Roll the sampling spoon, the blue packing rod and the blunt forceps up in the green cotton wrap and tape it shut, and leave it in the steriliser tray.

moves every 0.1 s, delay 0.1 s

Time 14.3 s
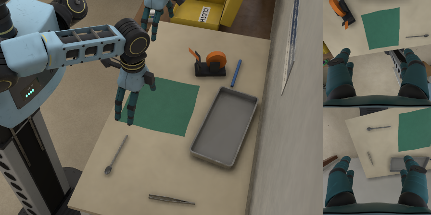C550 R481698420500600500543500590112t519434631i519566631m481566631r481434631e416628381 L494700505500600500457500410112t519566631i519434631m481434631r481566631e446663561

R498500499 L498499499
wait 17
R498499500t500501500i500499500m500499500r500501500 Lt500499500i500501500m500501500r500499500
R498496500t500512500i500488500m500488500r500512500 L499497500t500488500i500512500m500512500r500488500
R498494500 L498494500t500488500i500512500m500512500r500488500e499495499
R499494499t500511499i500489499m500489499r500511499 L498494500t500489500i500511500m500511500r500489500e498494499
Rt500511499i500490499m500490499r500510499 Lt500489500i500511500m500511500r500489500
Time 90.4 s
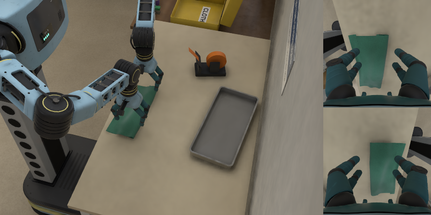C550 R471768462500600500404500527075t519455631i519545632m481546631r481455631e430690402 L482768503500600500596500473075t519545631i519454631m481454631r481545631e477694577

R500503504500502500500t500504500i500496500m500495500r500504500e504499504 L499503496500502500500t500494500i500505500m500506500r500494500
R502508507500504500500 L500508492500504500500t500490500m500510500r500490500
R504511510500505500500 L500511489500505500500t500495500i500505500m500505500r500495500
R504513511500506500500t500506500i500491500m500490500r500509500 L501513488500506500500t500495500i500505500m500505500r500495500
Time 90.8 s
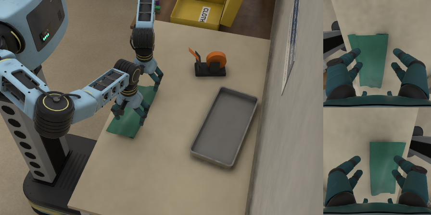C550 R471769463500600500404500529070t519457631i519543632m481543631r481457631e431690403 L482768502500600500596500471066t519540631i519457631m481459631r481541631e477694576

R504513512500506499500t500500499i500500499m500499500r500501500 L501513487499506500500i500505500m500504500r500497500
R503513512500506499500t500499500i500500499 L501513487499506500500t500499500i500502500m500502500r500498500
R503513512500506499500t500498500 L500513487499506499500t500494499i500509499m500509499r500491499
R503513510500506500500i500501500 L500513489500506499500t500499500i500502500m500501500r500499500e501504484
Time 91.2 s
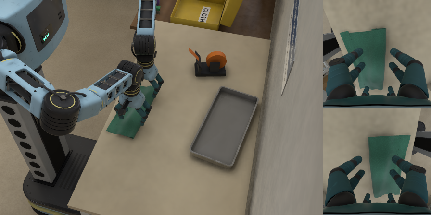C550 R473773467500600500407500536065t519459631i519540631m481540631r481460631e434693407 L483773498500600500593500464057t519536631i519462631m481464631r481536631e478697571

R502516508 L500516491t500501500
R501519505500503500500 L500519494
R500520503 L499520496t500501500
R500518502 L499518498
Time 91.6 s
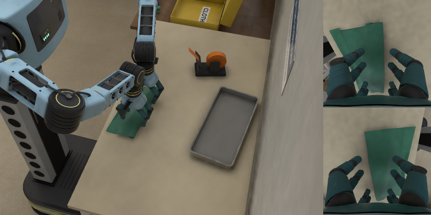C550 R474778469500600500408500540066t519459631i519541631m481540631r481459631e435696409 L484778495500600500592500460054t519535631i519465631m481465631r481535631e478698567

R499513501 L499512500
L499507501
hold
hold
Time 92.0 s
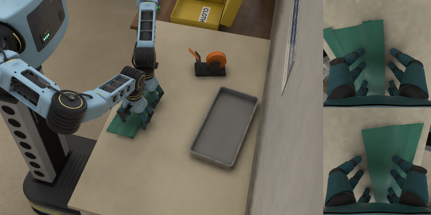C550 R474783470500600500408500540066t519459631i519541631m481541631r481459631e435698411 L484783495500600500592500460055t519535631i519465631m481465631r481535631e477701566

hold
Rt500505500i500495500m500495500r500505500 Lt500495500i500505500m500505500r500495500
hold
Rt500505500i500495500m500495500 Lt500495500i500505500m500505500r500495500
Rt500505500i500495500m500495500r500505500 Lt500495500i500505500m500505500r500495500
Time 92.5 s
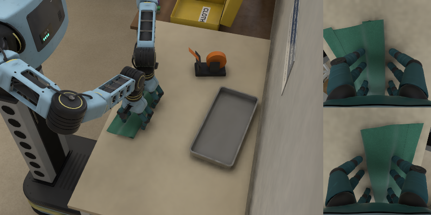C550 R474783470500600500408500540059t519463631i519538631m481537631r481463631e435698411 L484783495500600500592500460047t519531631i519468631m481468631r481532631e477701566

Rt500505500i500495500m500495500r500505500 Lt500495500i500505500m500505500r500495500
Rt500505500i500495500m500495500r500505500 Lt500495500i500505500m500505500r500495500
Rt500505500i500495500m500495500r500505500 L499500500t500495500i500505500m500505500r500495500
Rt500505500i500495500m500495500r500505500 Lt500495500i500505500m500505500r500494500
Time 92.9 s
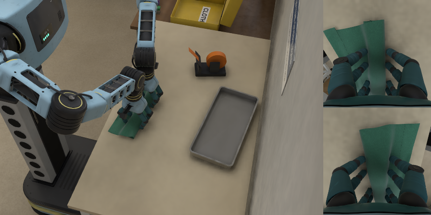C550 R474783470500600500408500540049t519468631i519533631m481533631r481467631e435698411 L484783495500600500592500460038t519526631i519472631m481472631r481527631e477701566

Rt500505500i500495500m500495500r500505500 Lt500495500i500505500m500505500r500494500
Rt500505500i500495500m500495500r500506500 Lt500495500i500505500m500505500r500494500
Rt500500499i500495500m500495500r500506500 Lt500495500i500505500m500505500r500498500
Ri500495500m500495500r500506500 Lt500495500i500506500m500506500r500499499
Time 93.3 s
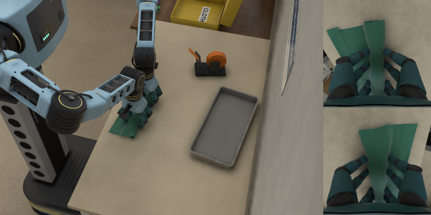C550 R474783470500600500408500540043t519472632i519531631m481529631r481473631e435698411 L484783495500600500592500460027t519520631i519477631m481476631r481523632e477701566

Rt500499500i500495500m500495500r500506500 Lt500495500i500506500m500506500
Ri500495500m500495500r500506500 Lt500494499i500506499m500506499
Ri500494500m500494500r500504500 Lt500499499i500502499m500507499
Ri500494500r500502499
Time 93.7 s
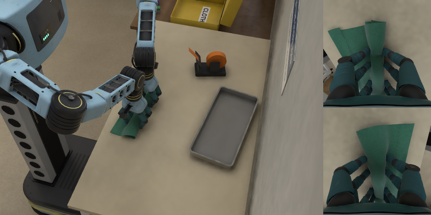C550 R474783470500600500408500540039t519471631i519526631m481526632r481475632e435698411 L483783495500600500592500460022t519518632i519479632m481479632r481523631e477701566

Rt500499500i500494500m500493500 Lt500496499i500505499m500504499r500498500
Ri500493499m500493499 Lt500492498i500510497m500509497r500492498
Ri500493499m500493499 L500501500500500500500t500489496i500515495m500513495r500487496
Ri500493499m500493499r500503499 Lt500488496i500516495m500515495r500485496
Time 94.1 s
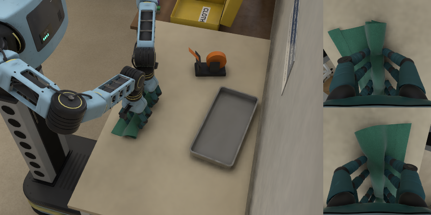C550 R474783470500600500408500540036t519470631i519522632m481523632r481473632e435698411 L483783495500600500592500460022t519518632i519479632m481480632r481524631e477701566

Ri500493499m500493499r500503499 Lt500489496
Ri500494500m500494500
Ri500495500m500494500
Ri500495500
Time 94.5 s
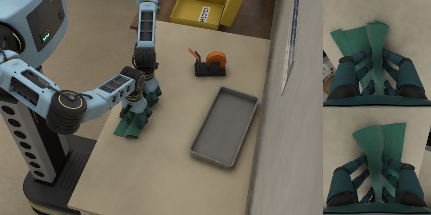C550 R474783470500600500408500540030t519470631i519516631m481517631r481475631e435698411 L484783495500600500592500460014t519513630i519483631m481484630r481520631e477701566

Ri500494500m500494500
Ri500494500m500493500
Ri500493499m500495499r500501500 Lr500488496
Rt500501500i500492499m500498499
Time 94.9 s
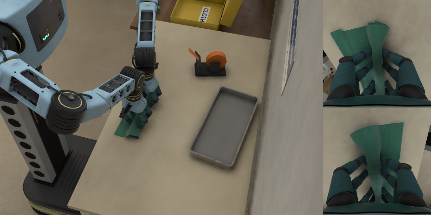C550 R474782470500600500408500540028t519469631i519512632m481514633r481473632e435698411 L484783495500600500592500460014t519513630i519483631m481485630r481520631e477701566

Rt500501500i500492499
Rt500504499i500493497m500492497r500506498
Rt500508498i500488494m500487495r500512497
Rt500511498i500484492m500483493r500516496
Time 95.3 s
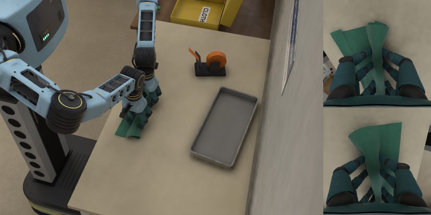C550 R474782470500600500408500540026t519469631i519511632m481513632r481473631e435698411 L484783495500600500592500460014t519513630i519483631m481485630r481520631e477701566

Rt500510498r500516496
hold
hold
hold
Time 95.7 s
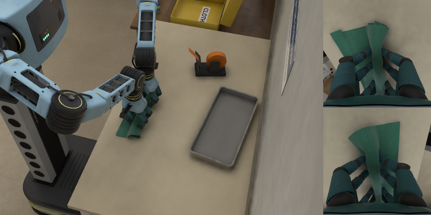C550 R474783470500600500408500540024t519470631i519509631m481513632r481473631e435698411 L484783495500600500592500460014t519513630i519483631m481485630r481521631e477701566

hold
hold
hold
hold
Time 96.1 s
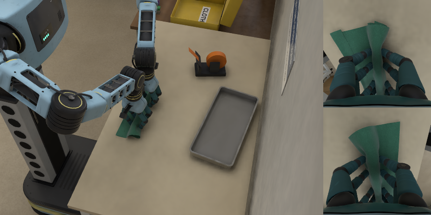C550 R474783470500600500408500540024t519470631i519509631m481513632r481473631e435698411 L484783495500600500592500460014t519513630i519483631m481485630r481521631e477701566

hold
hold
hold
hold
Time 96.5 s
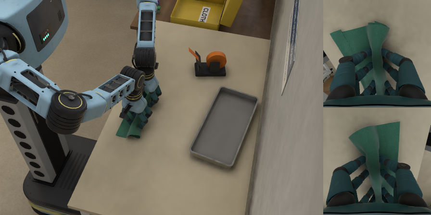C550 R474783470500600500408500540024t519470631i519509631m481513632r481473631e435698411 L484783495500600500592500460014t519513630i519483631m481485630r481520631e477701566

hold
hold
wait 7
R499498500 L499497501
R499494500 L499493500
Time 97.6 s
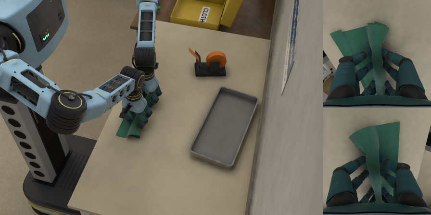C550 R474783470500600500408500540024t519470631i519509631m481513632r481473631e435698411 L484783495500600500592500460014t519513630i519483631m481485630r481520631e477701566

R500490500 L499490500
R500487500 L499487500
R500486500 L499485500i500513495
R500484500 L499484500
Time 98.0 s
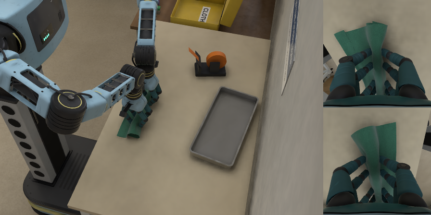C550 R474780470500600500408500540024t519470631i519509631m481513632r481474631e435697410 L484780495500600500592500460014t519513630i519483631m481485630r481520631e478700566

R500483500 L500483500
R501483499 L500483500
R501487499 L500487500
hold
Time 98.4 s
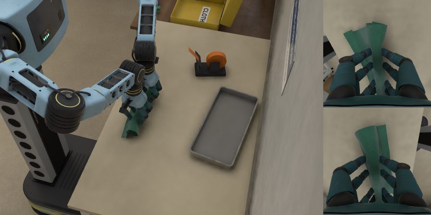C550 R474774470500600500408500540024t519470631i519509631m481513632r481474631e435694409 L484774494500600500592500460014t519513630i519483631m481485630r481520631e478697568

R499497500
hold
hold
hold
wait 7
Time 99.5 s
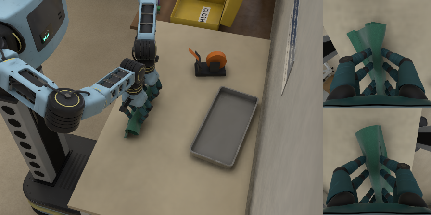C550 R474774470500600500408500540023t519470631i519509631m481513632r481474631e435694409 L484774494500600500592500460014t519513630i519483631m481485630r481520631e478697568

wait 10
R501489500 L501489500
R503480499 L503480499
R506472498 L506472498
R508470497 L508470498
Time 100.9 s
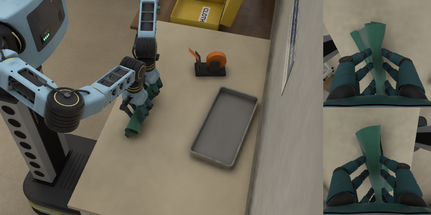C550 R475769469500600500408500540023t519470631i519509631m481513632r481474631e435692408 L485769494500600500592500460014t519513630i519483631m481485630r481520631e479695568

R513472496500500499500 L513472496500500499500
R519474494499500498500 L519474495499500498500
R527479492498500496500 L527479492498500496500
R534483490498500495500e506489507 L534483490498500495500
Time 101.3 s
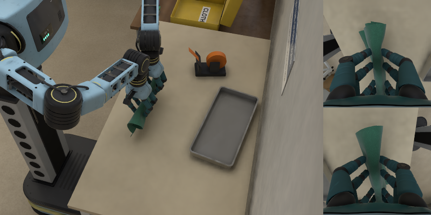C550 R480762468502600500408502540023t519470631i519509631m481513632r481474631e435689408 L490762493501600499592498460014t519513630i519483631m481485630r481520631e479692568

R539486488497500494500 L539486489498500494500
R542487487498500493500 L541487488498500493500
R543487487497500493500 L542487487497500492500
R541488488498500493500 L541488488497500493500
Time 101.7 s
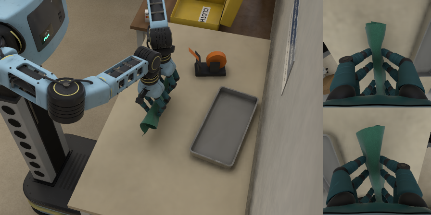C550 R492758465508600497409508540023t519470631i519509631m481513632r481474631e437686411 L502758489507600497591492460014t519513630i519483631m481485630r481520631e480690565

R529492491498500494500 L529491491498501494500
R516495495
hold
L500499500
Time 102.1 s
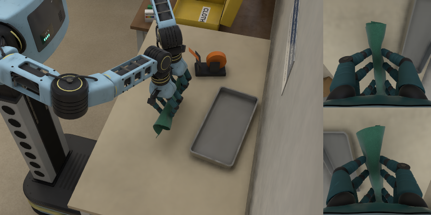C550 R502755462513599495409514539023t519470631i519509631m481513632r481474631e439685414 L512755487513599496591486460014t519513630i519483631m481485630r481520631e480689561

hold
L499500501500500500500
R499499500500501500500
hold
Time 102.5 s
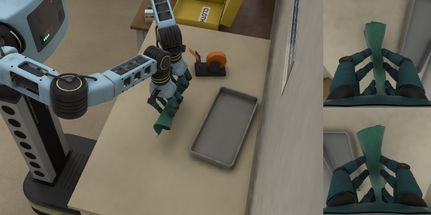C550 R502755462514599495409514539023t519470631i519509631m481513632r481474631e439685414 L512755487513599495591486460014t519513630i519483631m481485630r481520631e480689561

hold
hold
hold
hold
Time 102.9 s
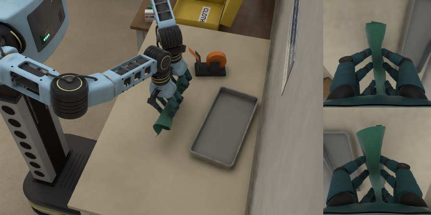C550 R502755462513599495409514540023t519470631i519509631m481513632r481474631e439685414 L512755487513599495591486460014t519513630i519483631m481485630r481520631e480689561

hold
hold
hold
hold
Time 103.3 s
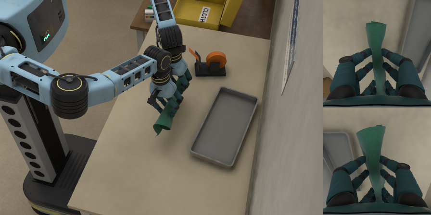C550 R502755462513599495409514540023t519470631i519509631m481513632r481474631e439685414 L512755487513599495591486460014t519513630i519483631m481485630r481520631e480689561

hold
hold
hold
hold
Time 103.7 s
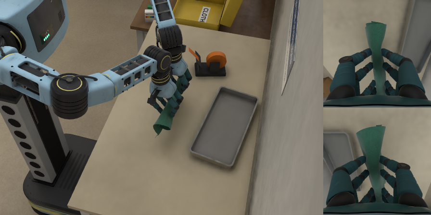C550 R502755462513599495409514540023t519470631i519509631m481513632r481474631e439685414 L512755487513599495591486460014t519513630i519483631m481485630r481520631e480689561

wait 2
R492505502499500496500 L492504503499500497500
R485510504497500493500 L485510505498500493500e500499511
R476515507497500492500 L476515507497500492500
R471516509497500492500 L471517509497500492500
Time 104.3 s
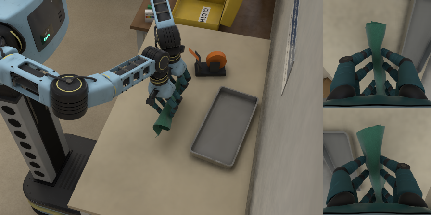C550 R501757462516599494410517540023t519470631i519509631m481513632r481474631e438685413 L510756487516599495590483460014t519513630i519483631m481485630r481520631e480689563

R468518510498500493500 L468517510497500493500
R467518510498500493500 L467518510497500493500
R468519510498500494500 L467519510497500494500
R468519509498500494500 L468519509498501494500
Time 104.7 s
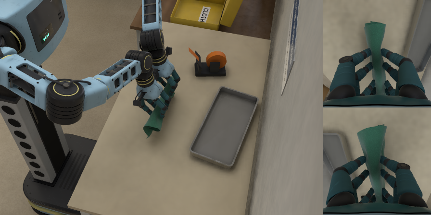C550 R491763465526596491412527539016t519473630i519505630m481506630r481480630e436687409 L500763490526596491588473461006t519510629i519488629m481489629r481516629e479691569

R469521509498500495500t500506499i500492497m500491497r500508498 L469521509498501495500t500496499i500506498m500505498r500495498
R470523509t500505500i500495499 L470522508t500502503i500496504m500497504r500503504
R473523508499500497500t500498502i500508506m500507505r500496503 L472523508499500498500t500502503i500496504
R481517506t500501502i500506506m500503504r500500503 L481516505t500500502i500498503m500498503r500502503
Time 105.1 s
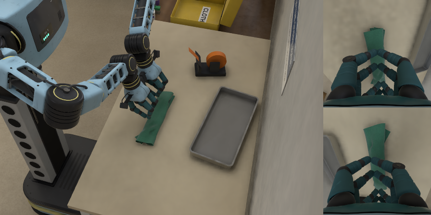C550 R483768467530595489413532538000t519481629i519494625m481498627r481486629e435690408 L492768492530595489586468461000t519507629i519493628m481494628r481510628e478693571

Rt500502501i500508504m500505503r500501502 L489510503t500497501i500502501m500502501r500498501
Rt500504500r500504500 L496503501t500496500i500504500m500504500r500496500
Rt500505500r500505500 Lt500496500i500504500m500504500r500496500
Rt500504500r500505500 Li500504500r500496500
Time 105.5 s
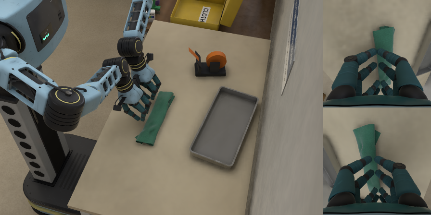C550 R478773469532594489414534538004t519482631i519502631m481503631r481486631e435692409 L488773494531594489586467462000t519506631i519492631m481493631r481511631e478696572

Rt500504500i500501500r500505500 Lt500498500r500496500
Rt500504500r500505500 Li500502499r500499499
Rt500501500i500505500m500505500r500501500 Lt500495498i500506497m500505498r500495498
R501498497500500501500t500488501i500521501m500520500r500485500 L502499500501499501500t500500499i500501498m500500499r500500499
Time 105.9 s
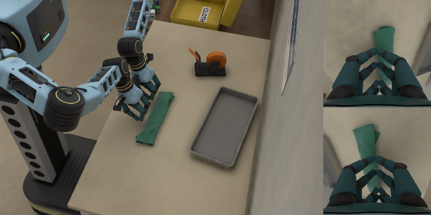C550 R478773469532594489414534538000t519488631i519504631m481505631r481491632e435692409 L488773494531594489586467462000t519506632i519492632m481494631r481508631e478696572

R503497494501499504500t500476500i500532500m500531499r500472499 L505497500501499503500t500516501i500486501m500485501r500514501
R506496491502499506500t500477500i500528500m500528500r500474500 L508496501502498506500t500524500i500473500m500471500r500527500
R507496489502498507500i500518499r500483499 L510495501502498507500t500528499i500472500m500470500r500527500
R508495488502498507500 L510495501502498507500t500519499
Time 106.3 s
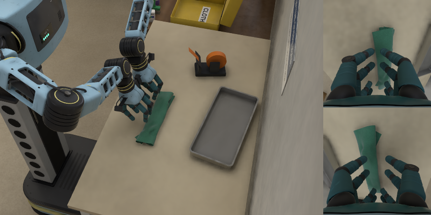C550 R479772468529595490413531538047t519467631i519530632m481530632r481470632e435692408 L489772494529595490588470462021t519519632i519481632m481482632r481519632e478695571

R507495488502498507500 L511495501502498507500m500490499
R507495488503498507500 L511495501502498507500
R507495489503498507500 L510495501502498507500r500502500
R507495489503498508500 L510495501503498507500
